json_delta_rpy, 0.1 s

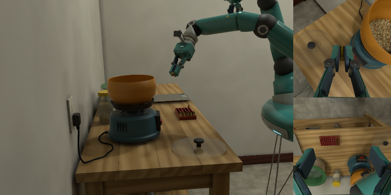R 360 -92 1319, 0 0 -100, 0 100 0, 96. L 661 89 1133, 47 55 -69, 76 -65 0, 8. Camera 844 1356 1331, -5 -97 -23, -100 6 -4

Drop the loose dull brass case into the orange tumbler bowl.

{"left": {"position": {"x": 8.8, "y": -1.8, "z": 6.6}, "rotation": {"roll": 0.5, "pitch": -0.8, "yaw": -3.8}, "grip": 0.00}}
